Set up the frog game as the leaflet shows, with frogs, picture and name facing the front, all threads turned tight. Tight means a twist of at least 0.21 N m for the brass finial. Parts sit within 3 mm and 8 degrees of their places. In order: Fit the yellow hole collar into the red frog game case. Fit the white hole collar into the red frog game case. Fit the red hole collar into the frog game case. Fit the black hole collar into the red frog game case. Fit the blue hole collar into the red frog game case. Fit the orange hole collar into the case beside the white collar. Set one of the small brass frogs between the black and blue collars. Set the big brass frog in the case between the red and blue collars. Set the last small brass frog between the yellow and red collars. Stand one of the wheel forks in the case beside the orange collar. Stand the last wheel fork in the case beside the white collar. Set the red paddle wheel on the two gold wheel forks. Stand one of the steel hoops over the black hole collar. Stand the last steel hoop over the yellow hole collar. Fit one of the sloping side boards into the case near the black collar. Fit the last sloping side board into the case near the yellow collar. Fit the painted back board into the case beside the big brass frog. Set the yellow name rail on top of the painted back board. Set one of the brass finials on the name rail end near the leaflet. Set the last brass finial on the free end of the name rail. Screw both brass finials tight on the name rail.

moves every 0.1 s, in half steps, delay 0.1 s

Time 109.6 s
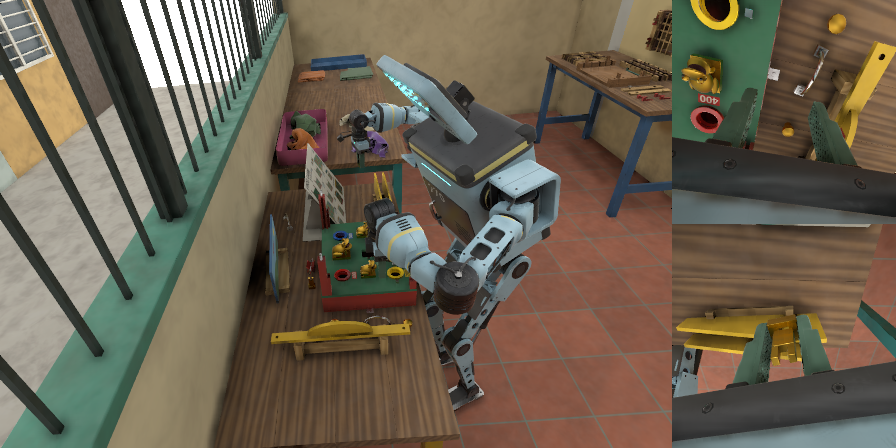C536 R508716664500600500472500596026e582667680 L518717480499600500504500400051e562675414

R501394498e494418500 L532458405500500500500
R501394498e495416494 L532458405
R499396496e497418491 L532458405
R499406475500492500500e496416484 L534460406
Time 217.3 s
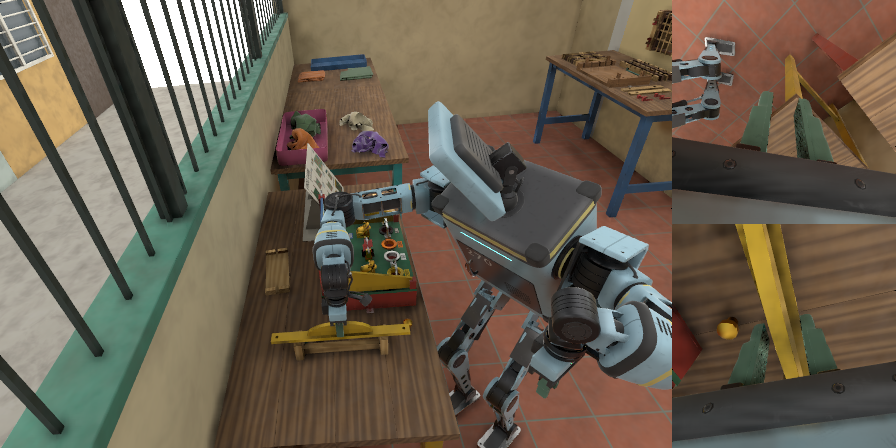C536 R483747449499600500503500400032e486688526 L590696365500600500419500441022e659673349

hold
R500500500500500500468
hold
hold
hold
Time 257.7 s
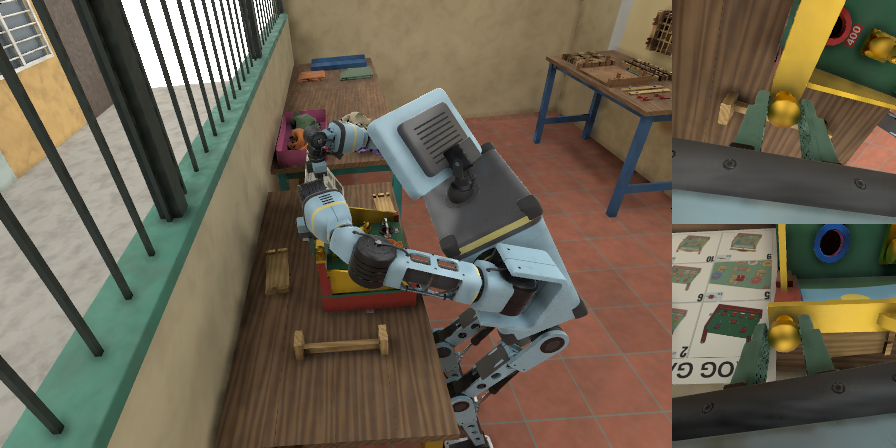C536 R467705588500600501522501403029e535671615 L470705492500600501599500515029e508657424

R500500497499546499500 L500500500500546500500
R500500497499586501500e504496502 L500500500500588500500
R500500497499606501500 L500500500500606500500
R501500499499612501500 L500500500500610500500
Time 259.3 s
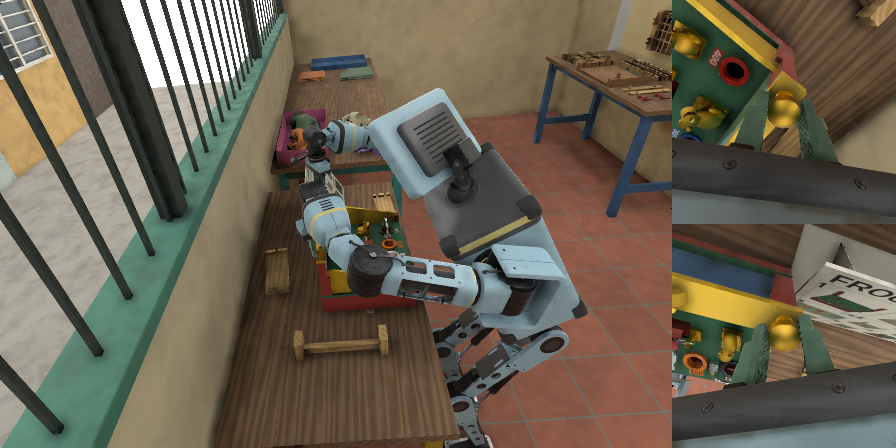C536 R466705588500600500466500594029e536669615 L470705492500600500403500474029e506665424

R504498499501610499500 L501498499500610500500
R504498499501610499500 L501498499500610500500
R504498499500610500500e504496502 L501498499500610500500
R504498499500610500500 L501498499500610500500
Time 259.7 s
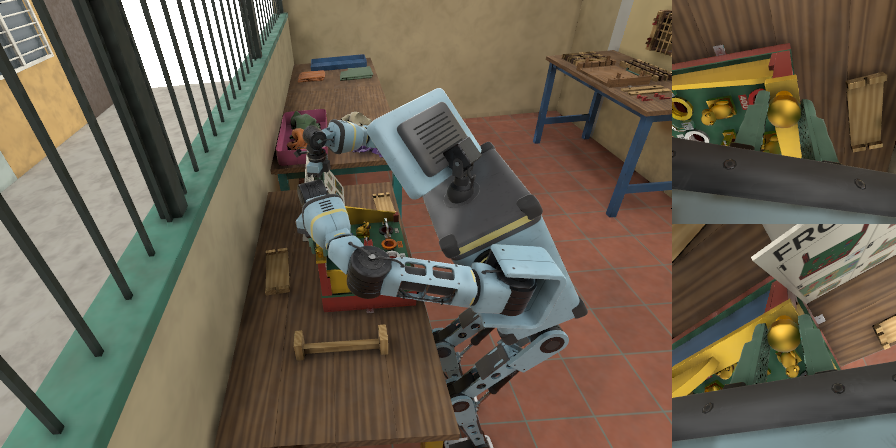C536 R466705588500600500547500588029e536668615 L470705492500600500416500554029e506666425

R503498497500610500500 L501498499501610501500
R503498497500610500500 L501498499501610501500
R503498497500610500500e503494500 L501498499501610501500
R503498497500610500500 L500498500501610501500
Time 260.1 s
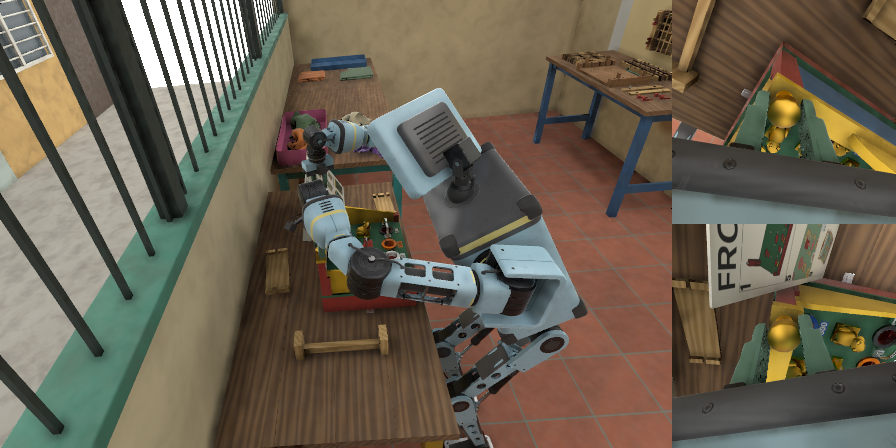C536 R466705588500600501597500525029e536668615 L470705492500600500483500599029e506667425

R503498497499610501500 L500498500501610501500
R503498497499610501500 L500498500500610500500
R502498496499610501500e503492500 L501498499500610500500
R502496496499602501500 L501498499501602501500
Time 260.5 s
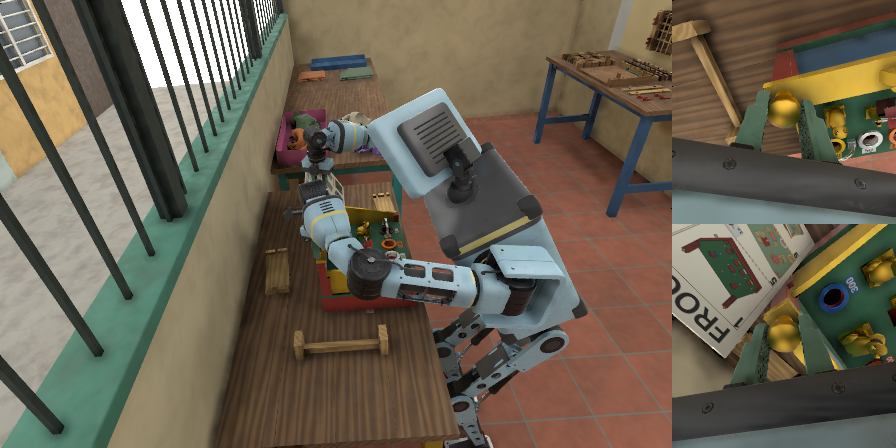C536 R467705588500600500584500445029e536667615 L470705492500600500561500579029e505668425

R502496496500564500500 L500498500501564501500
L501498501500522500500
L501498499500504500500
hold
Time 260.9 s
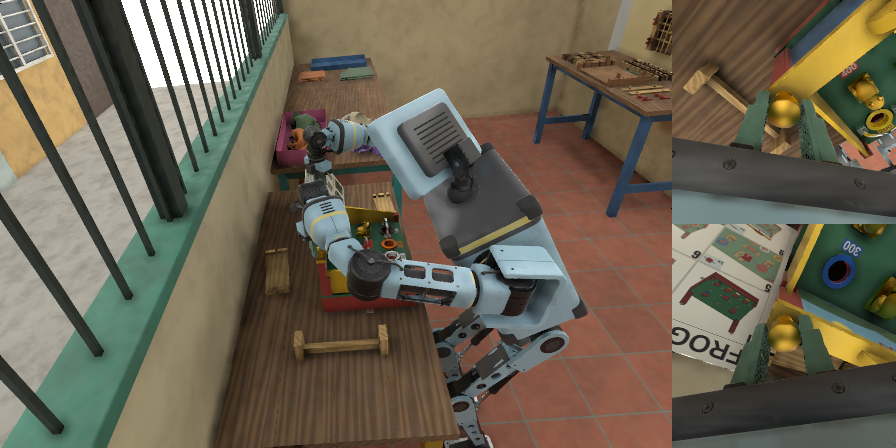C536 R467705588501600500565500424029e536667615 L470705492500600500581500559029e505669425

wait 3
L501496499
hold
hold
R500496497499500501510 L501496499500500500510
hold
R501498499
hold
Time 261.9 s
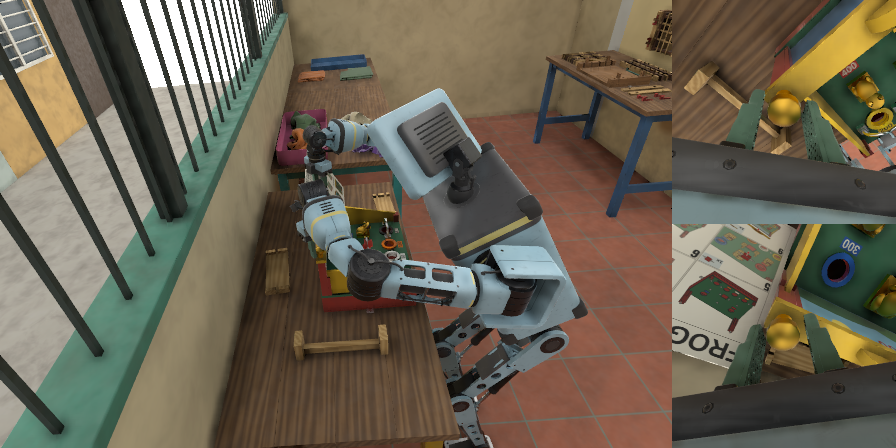C536 R467705588500600500565500424039e536667615 L471704492499600501581500559039e506668425

R499500501500474500500 L501502501500474500500
R500500500500430500500 L501500501500430500500
R500500500501400499500 L500500500500402500500
R501500501501392499500 L500500500500392500500e501490499
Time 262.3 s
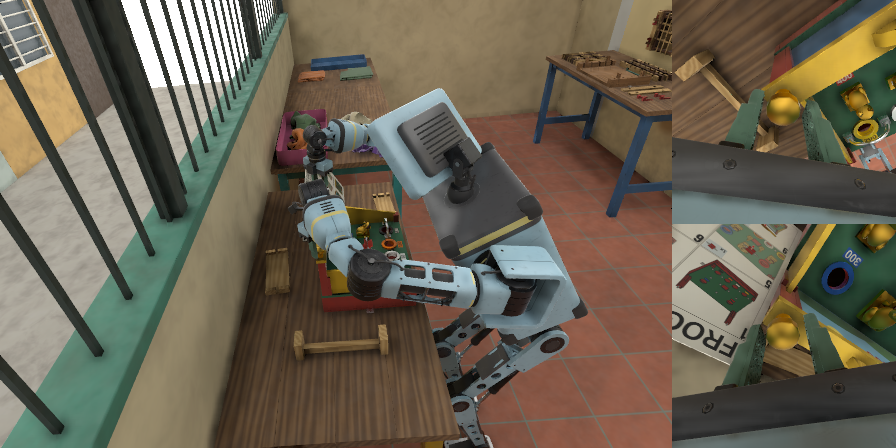C536 R467705588500600500581500442039e536667615 L471704492499600500564500576039e506668425

R500500500500390500500 L500500500501390499500
R500500500500390500500 L499500499501390499500
R500502500500390500500e500500500 L500502497500390500500
R500500500500390500500 L500500500500390500500
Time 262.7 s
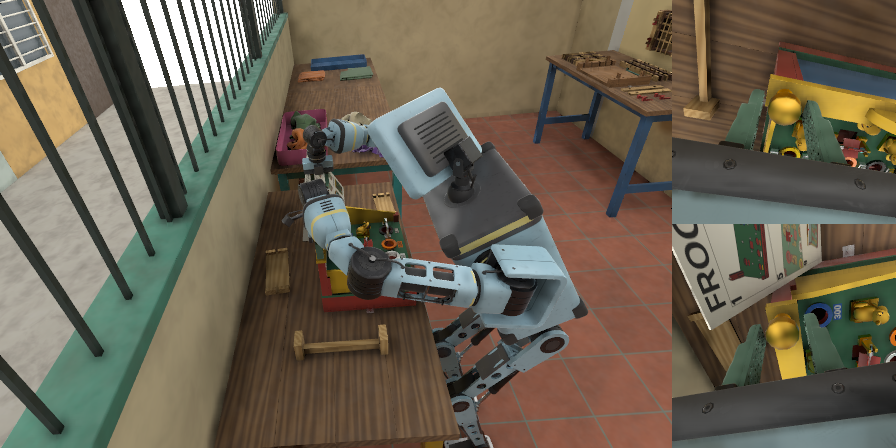C536 R467705588500600500598500520039e536668615 L471704492500600501488499599039e506667424

R500498500500390500500 L501498501500390500500
R500500500500390500500 L500498500500390500500
R500500500500390500500e500498500 L500500500500392500500
R500500500500392500500 L500500500501392499500
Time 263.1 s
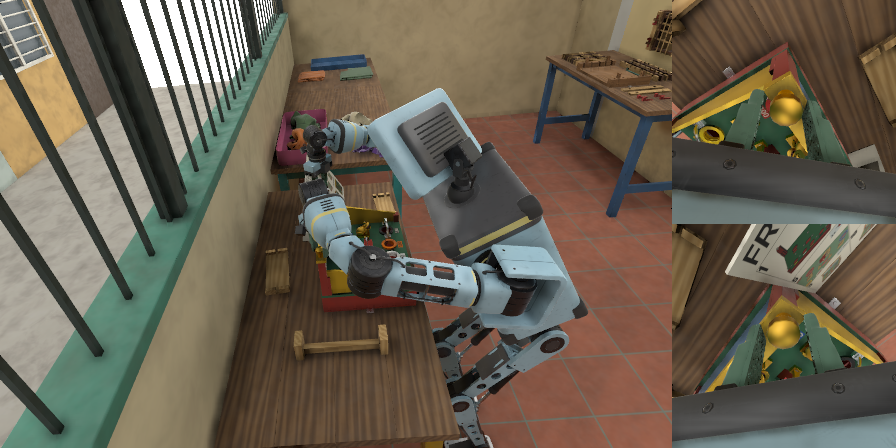C536 R467705588500600500551500586039e536669615 L471704492499600500419500558039e506666424

R500500500500390500500 L500500500501390499500
R500502500500390500500 L500500500500390500500
R500500500500390500500e500500500 L500500500500390500500
R500500500501390499500 L500500500500390500500
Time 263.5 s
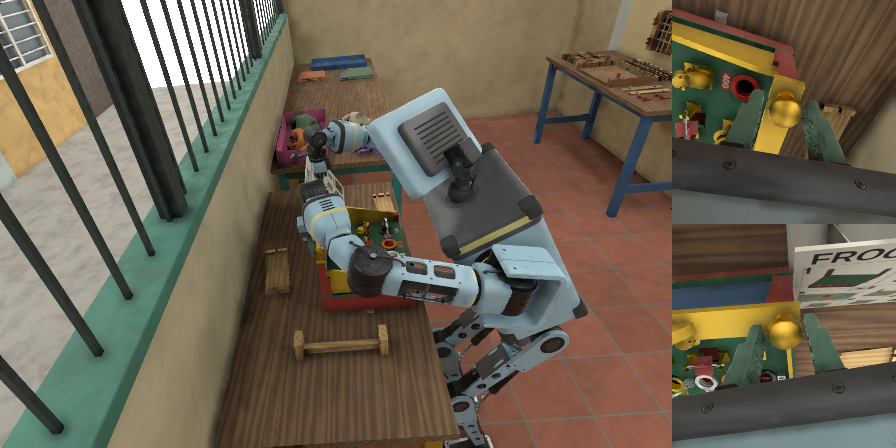C536 R467705588500600500471500596039e536669615 L471704492500600500402500480039e506665424

R500500500501390499500 L499500499500390500500e504484496
R500500500500390500500 L500500500500390500500
R500500500500390500500 L500500500500390500500
R500500500500390500500e500500500 L500500500500390500500
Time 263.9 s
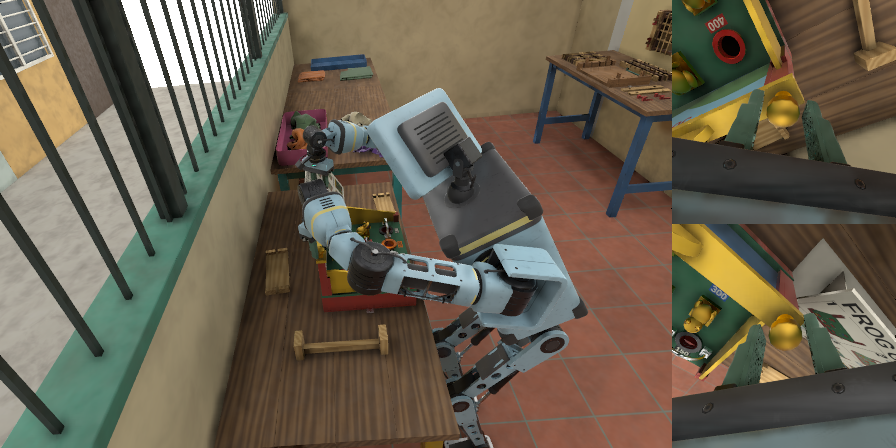C536 R467705588500600500406500534039e536670615 L471704492500600500458500409039e507662424

R500498500500390500500 L500500500500390500500
R500498500500392500500 L500500500500390500500
R500502500501390499500 L500498500500390500500
R500500500501390499500e499498499 L500500500501390499500
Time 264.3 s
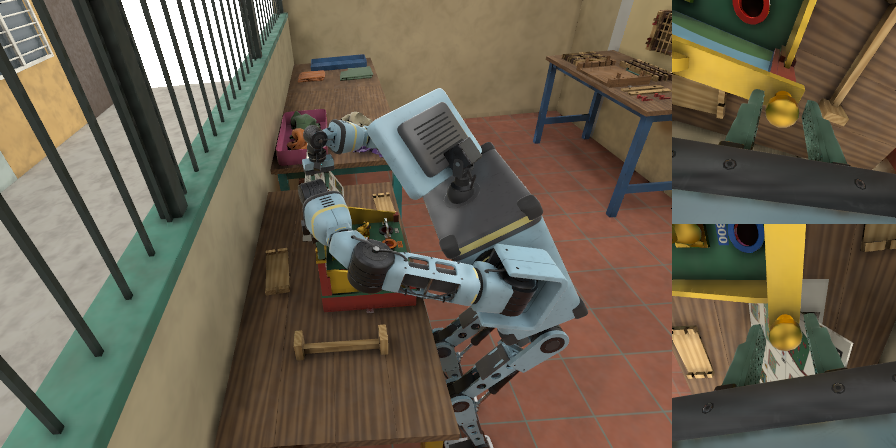C536 R467705588499600500407500463039e536670615 L471704492499600500529500404039e507661424

R500500500501390499500 L500500500501392499500
R500500500500390500500 L500500500500392500500
R500500500499390499500 L500500500500390500500
R500500500500392497500e499500499 L500500500500390500500
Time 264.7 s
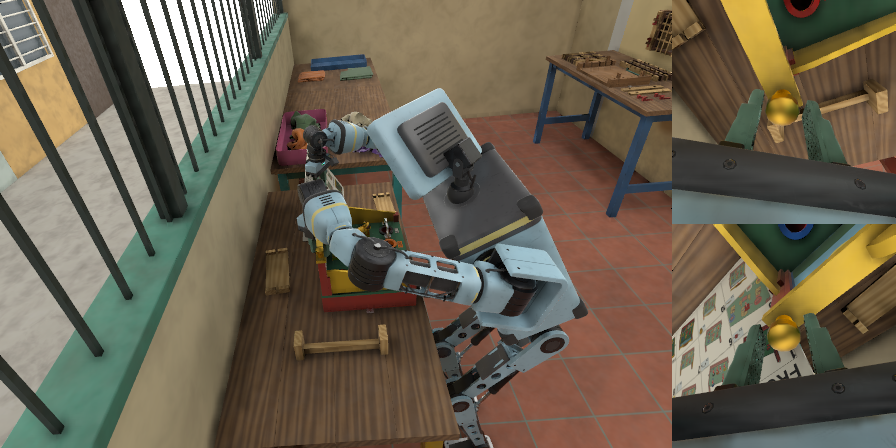C536 R467705588500600500474500403039e536671615 L471704492499600500594501466039e508658424

R499500499500416500500 L500500500500414500500
R500500500500458500500 L500500500500458500500
hold
R500500500
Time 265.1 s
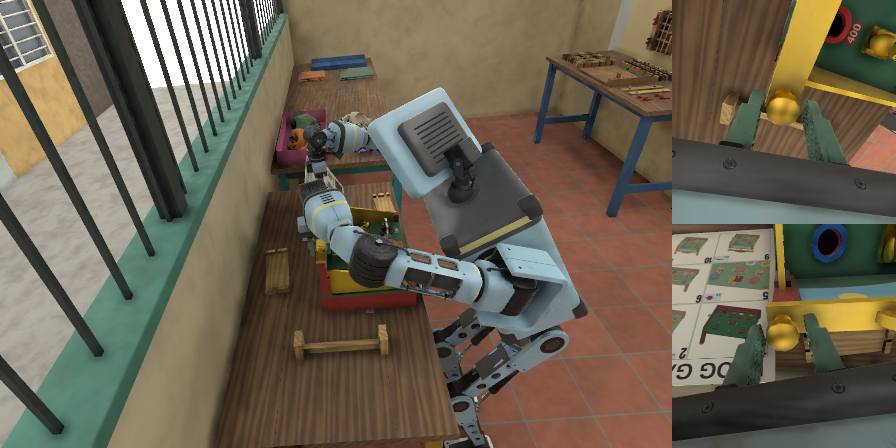C536 R467705588500600500523500403039e535671615 L471704492499600500599501515039e508657424

R500500500500502500461 L500500500500502500461
hold
R500500500
hold
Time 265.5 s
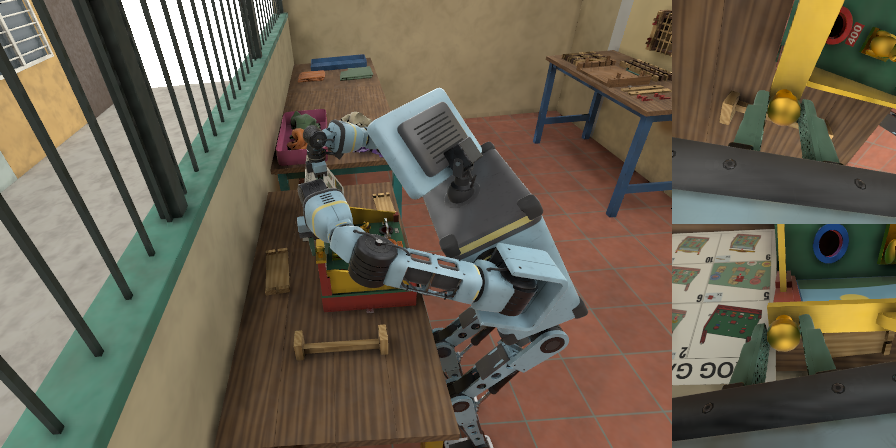C536 R467705588500600500522500403029e535671615 L470704492499600500599501514029e508657424

R500500497500524500500 L503500500501524499500
R500500497500568500500 L503500500500568500500
R500500497500600500500e503496500 L503500500499600499500
R501500499501610501500 L503500500499610499500
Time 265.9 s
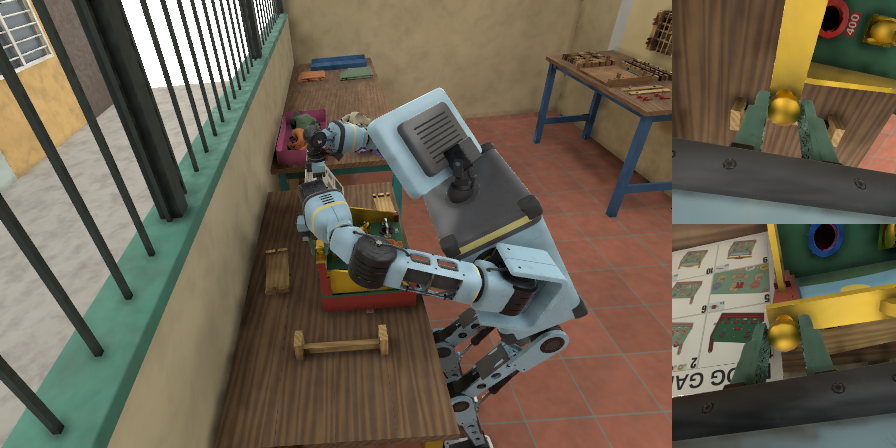C536 R467705588500600500499500400029e535671615 L470704492499600501600501492029e508658424

R501500499501610501500 L503500500500612500500
R501500499500610500500 L503500500500612500500
R501500499499610501500e504494502 L504500499500612500500
R501498499499610501500 L504500499500612500500
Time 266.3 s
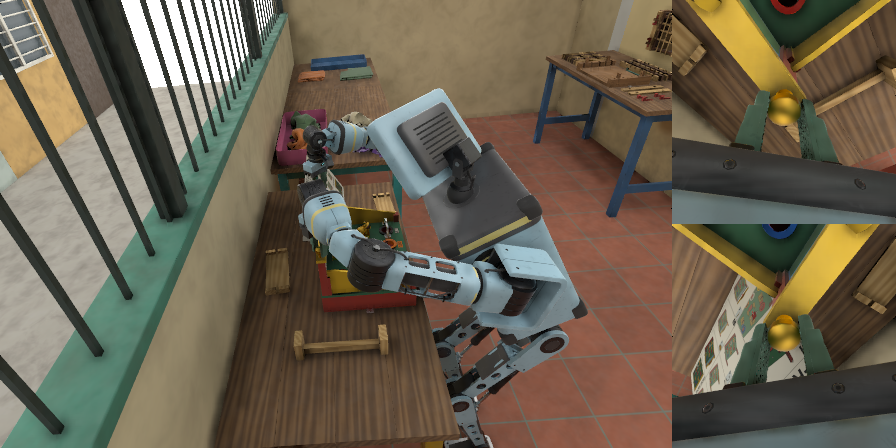C536 R467705588500600501420500441029e536670615 L470704492499600501553501415029e507661424

R501498499499610501500 L504500499500612500500
R501498499500610503500 L504500499499612501500
R503498500500610503500 L504500499499612501500
R503498500500610503500e506496503 L504500499499612499500
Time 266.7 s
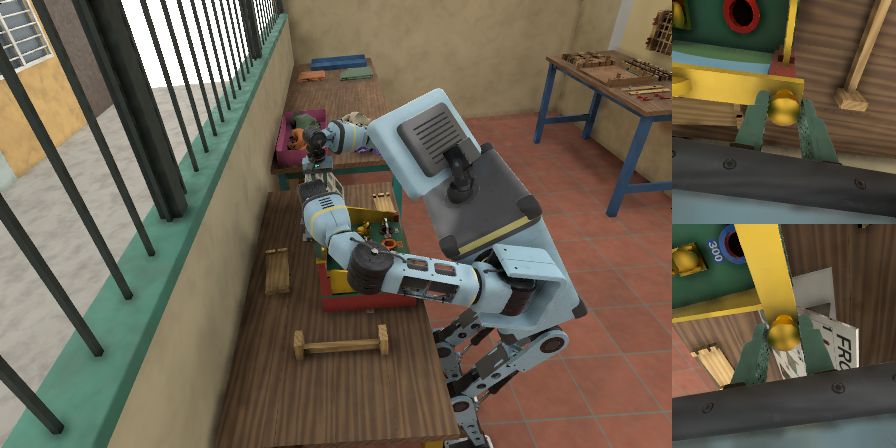C536 R466705588500600500402500519029e535670615 L470704492499600501473501404029e507663424

R503498500500610503500 L506500497497612500500
R503498500501610501500 L504500496499612501500
R503498500501610501500 L504498496499612501500
R504498499501610501500e504496502 L503498497499612501500
